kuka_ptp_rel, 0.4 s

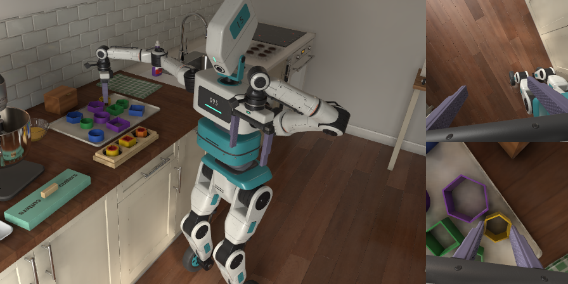R joints 76 99 -81 51 95 -88 -23, 212 -785 35, 0 0 -100, -42 -91 0, 53. L joints 165 65 -127 105 -54 115 -142, 320 360 311, 0 0 -100, 0 -100 0, 128. Torso joints 380. Base. Camera 1234 1130 1017, -61 -62 -50, -74 66 8

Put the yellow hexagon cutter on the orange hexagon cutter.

R: PTP_REL {A1 1.58, A2 0.74, A3 8.96, A4 2.09, A5 -6.50, A6 -8.20, A7 1.52}
R: GRIP(43.0)
